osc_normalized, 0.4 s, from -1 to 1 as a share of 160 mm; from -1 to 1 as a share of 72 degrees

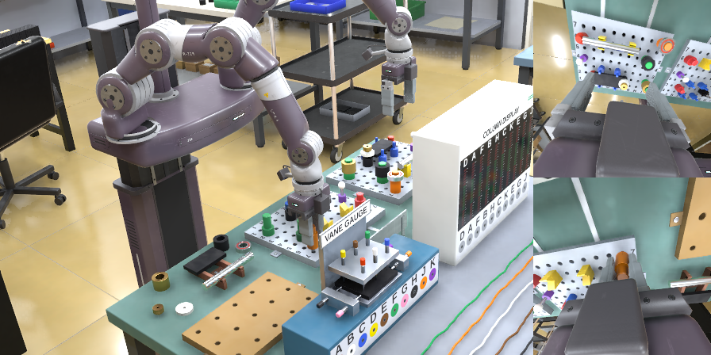R 461 -33 62, 0 1 -100, 0 -100 -1, 25. L 403 424 215, 0 0 -100, 0 -100 0, 94. Base. Camera 1320 -1019 892, -63 63 -46, 74 67 -10

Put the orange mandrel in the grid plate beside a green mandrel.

[0.004, 0.001, -0.053, 0.000, 0.000, 0.000, 1.00, 0.000, 0.000, 0.000, 0.000, 0.000, 0.000, -1.00, 0.000, 0.000, 0.000]
